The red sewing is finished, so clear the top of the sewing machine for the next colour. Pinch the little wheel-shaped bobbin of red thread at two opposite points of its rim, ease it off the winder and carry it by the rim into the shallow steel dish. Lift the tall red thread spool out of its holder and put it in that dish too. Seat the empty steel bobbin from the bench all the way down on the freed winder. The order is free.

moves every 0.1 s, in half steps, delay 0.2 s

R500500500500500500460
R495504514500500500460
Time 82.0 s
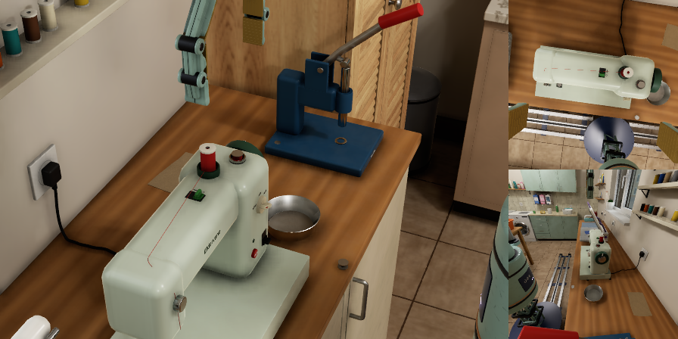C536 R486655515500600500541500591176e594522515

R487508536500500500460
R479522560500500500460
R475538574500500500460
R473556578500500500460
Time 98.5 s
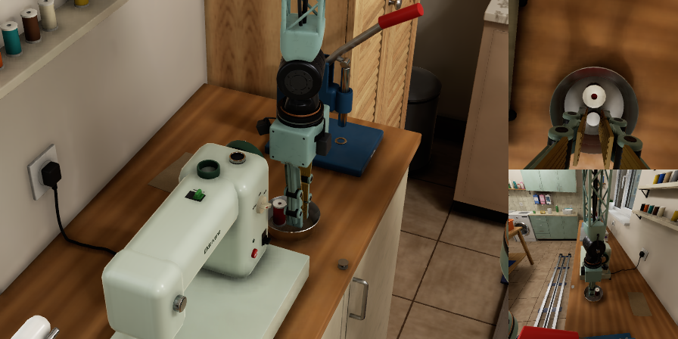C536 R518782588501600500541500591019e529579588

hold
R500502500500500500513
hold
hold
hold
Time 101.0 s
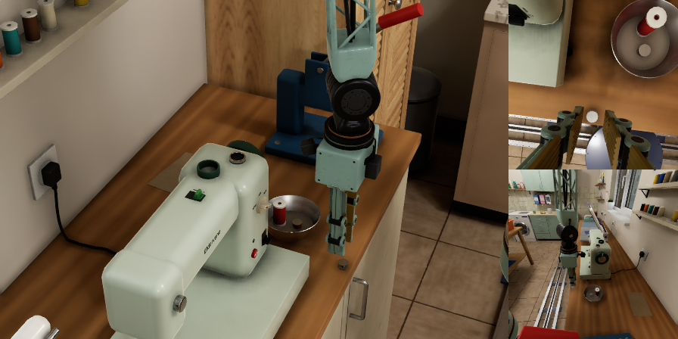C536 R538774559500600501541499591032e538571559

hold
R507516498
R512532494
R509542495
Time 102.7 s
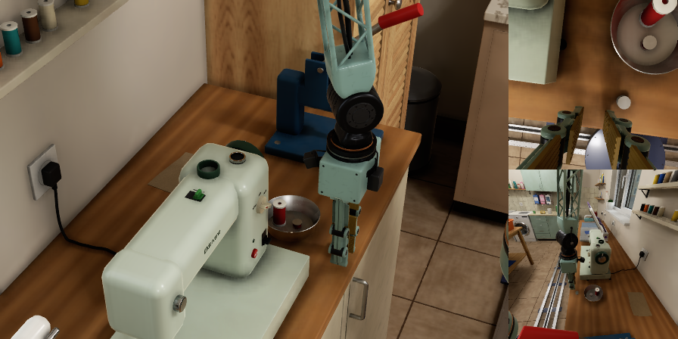C536 R540781560500600500541500591032e532577560

R493534538
R497538518
R501526506
R503512500
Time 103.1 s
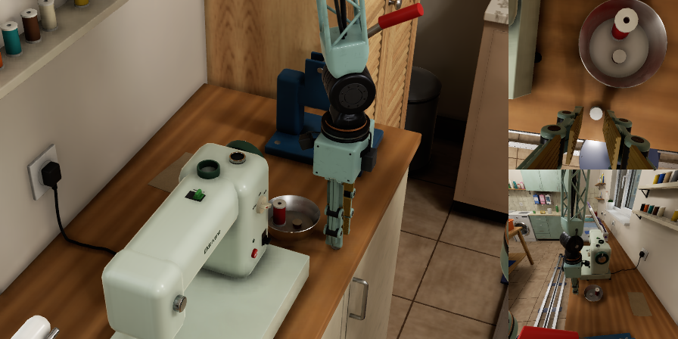C536 R538779572500600499541501591032e530578573

hold
hold
hold
R498500499500500500468
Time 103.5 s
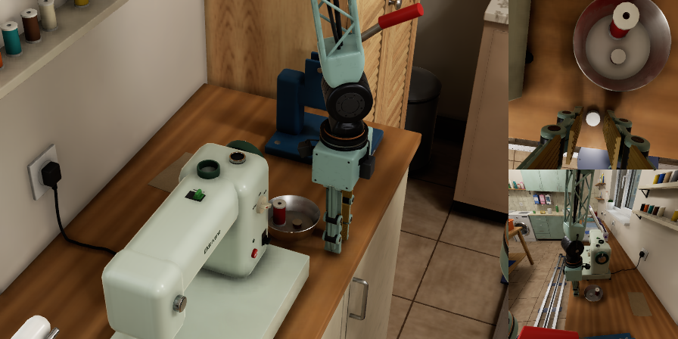C536 R538784574500600500541500591032e527582573

R500500500
hold
hold
hold
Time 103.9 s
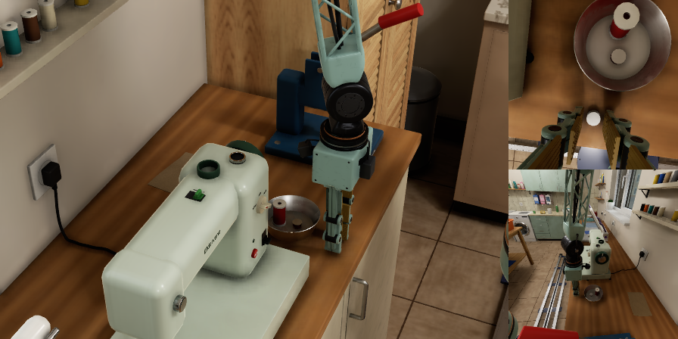C536 R538784573500600500541500591031e527582573

hold
R500498500
R500486500
R500474500
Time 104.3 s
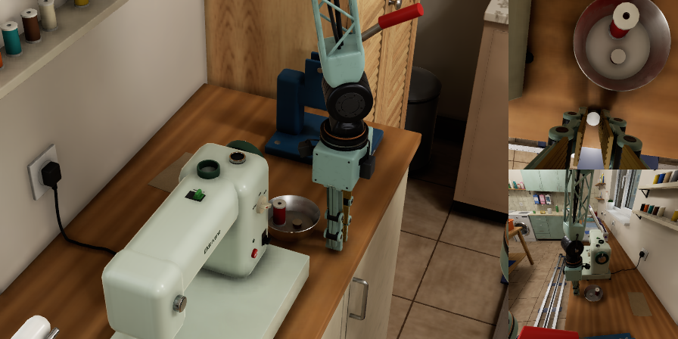C536 R538784573500600500541500591018e527582573

R500470500
R500476500
R500486500
hold
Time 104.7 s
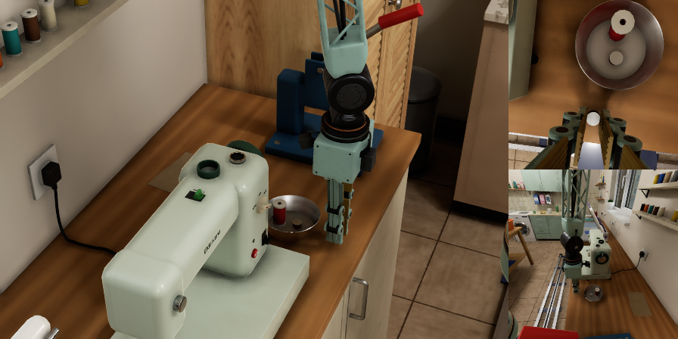C536 R538779573500600500541500591018e531577573

hold
hold
R500474500
R498446499
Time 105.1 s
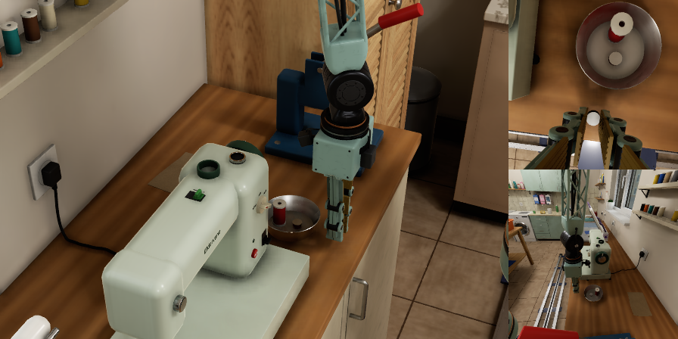C536 R538778573500600500541500591018e532576573

R497416498
R490402497
R485392496
R482390494
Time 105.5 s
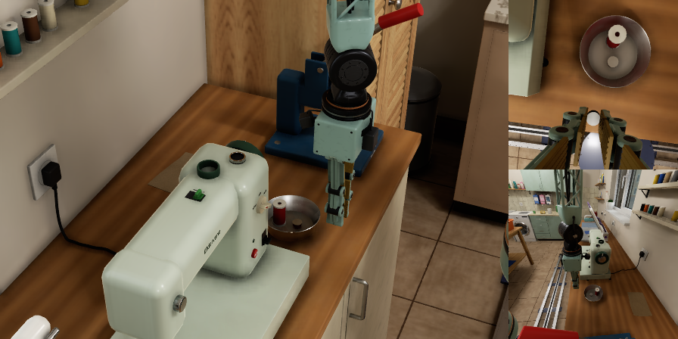C536 R537768573499600500541500591018e542565573

R473392489
R468394485
R461396482
R453402482
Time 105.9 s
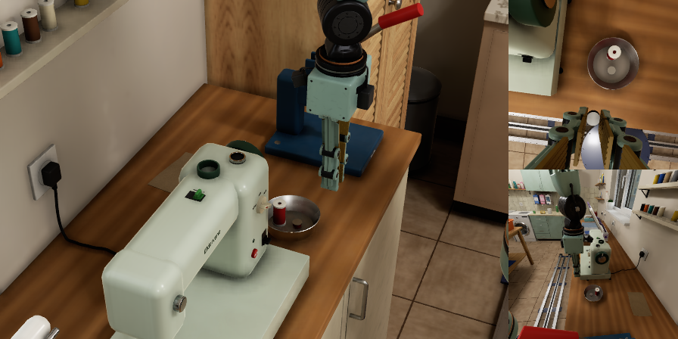C536 R533742571500600500541500591018e565546574

R445406480
R436412475
R426418471
R420428469
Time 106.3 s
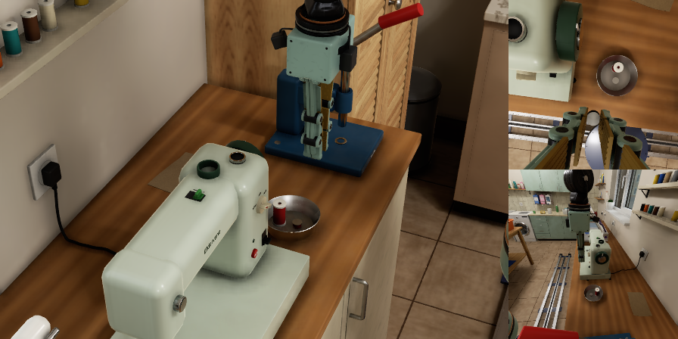C536 R524723568500600500541500591018e583536572

R411440464
R405454462
R401478461
R409498465
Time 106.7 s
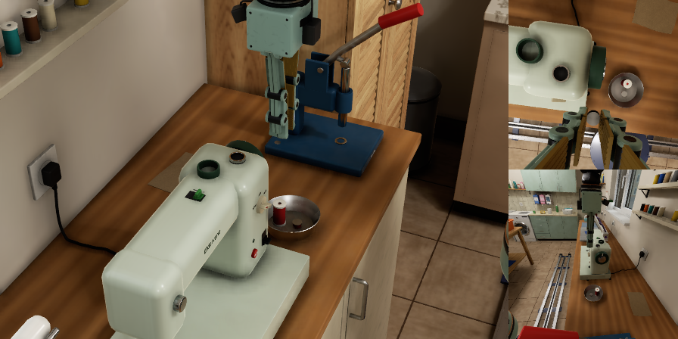C536 R506706560501600500541499591018e586535570

R432522473
R462536483
R485536493
R496526499
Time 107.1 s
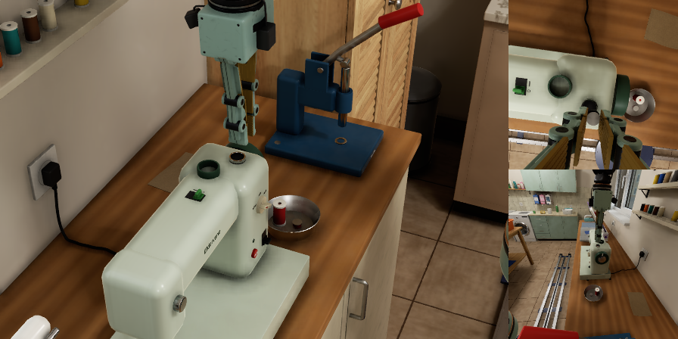C536 R490706554502600501541498591018e575541566

R500514500
hold
hold
hold
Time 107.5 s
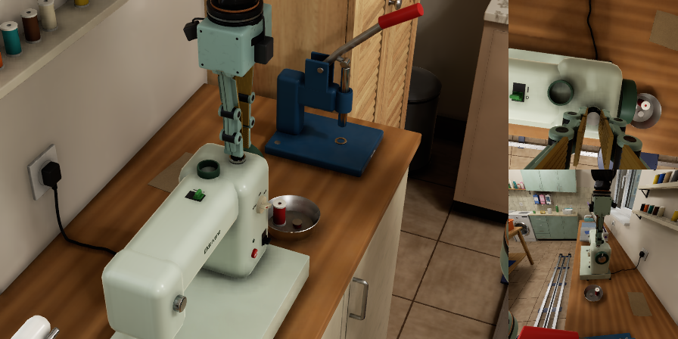C536 R488711553500600500541500591018e571543566

R500502500
R500506500
R500510500
R498512499
R500510500
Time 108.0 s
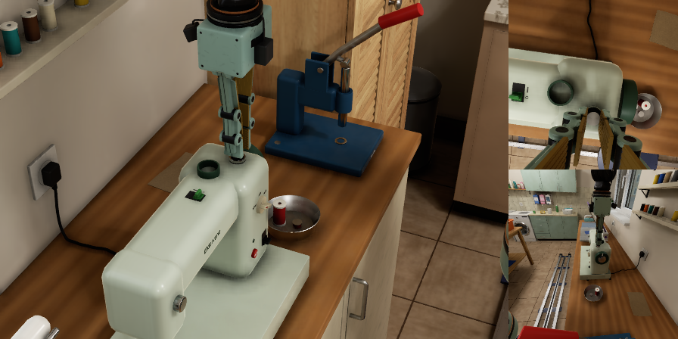C536 R489712553500600500541500591018e571543566

R500508500
R500506500
hold
hold
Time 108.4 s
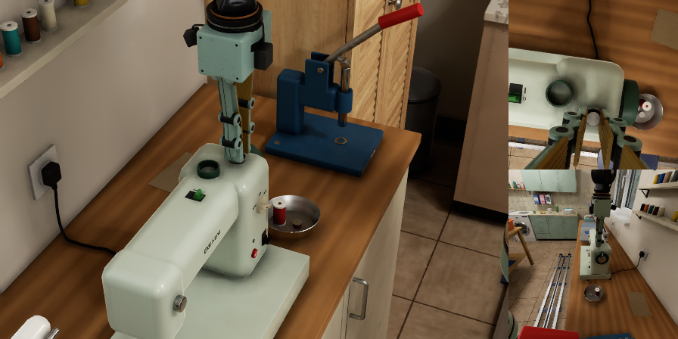C536 R488714553500600500541500591018e569544565

R500500500
hold
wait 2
R500500500500500500519
hold
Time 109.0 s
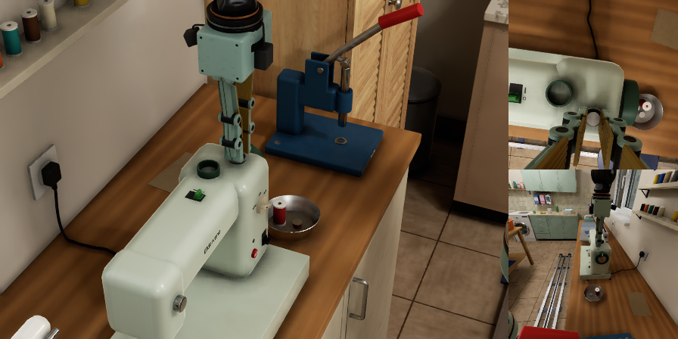C536 R489714553500600500541500591018e569544565

hold
hold
hold
hold
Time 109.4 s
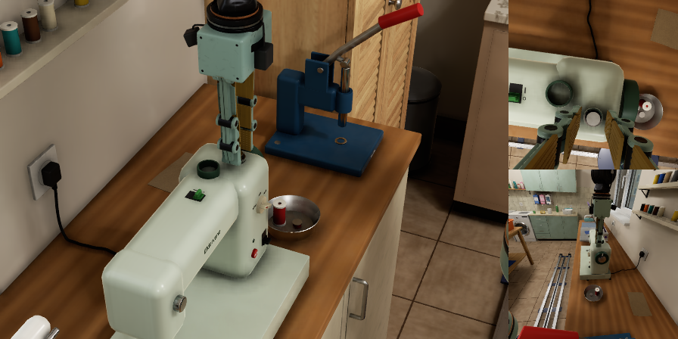C536 R489714553500600500541500591038e569544565

R500494500
R500480500
R500458500
R500434500
R500420500
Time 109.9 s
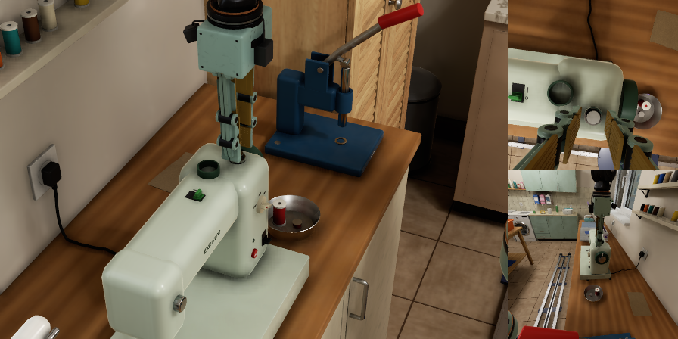C536 R488711553500600500541500591038e571543566

R500418500
R500432500
R500454500
R500474500
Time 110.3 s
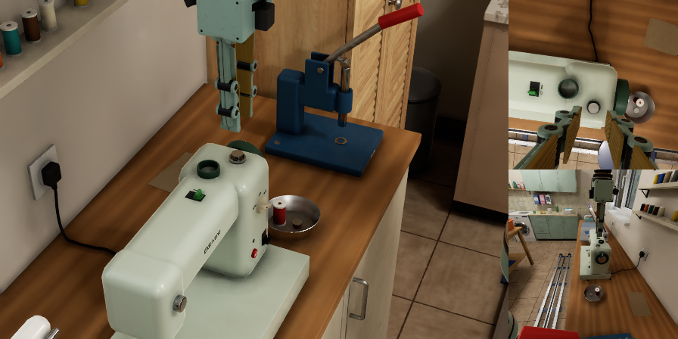C536 R488694553499600500541500591038e580538567

hold
R500500500
hold
hold
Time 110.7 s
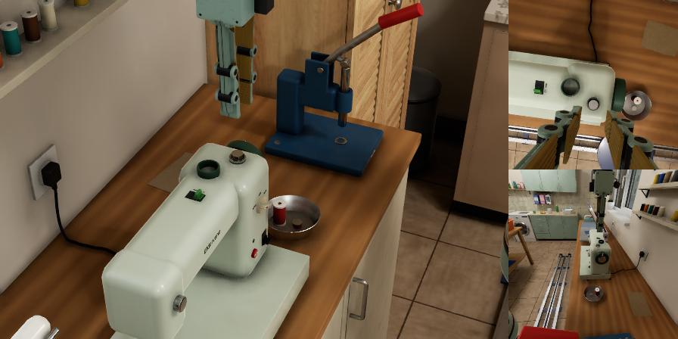C536 R489689553500600500541500591038e584536567

hold
hold
hold
hold
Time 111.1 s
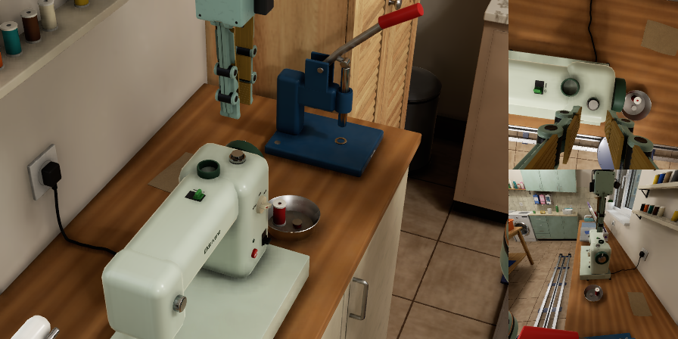C536 R488689553500600500541500591038e583536567

hold
hold
hold
hold
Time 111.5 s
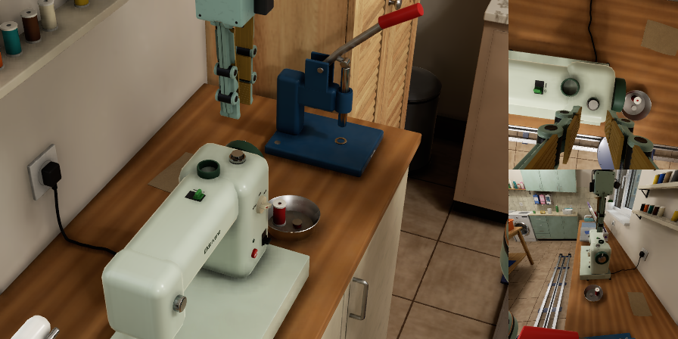C536 R488689553500600500541500591038e583536567

done
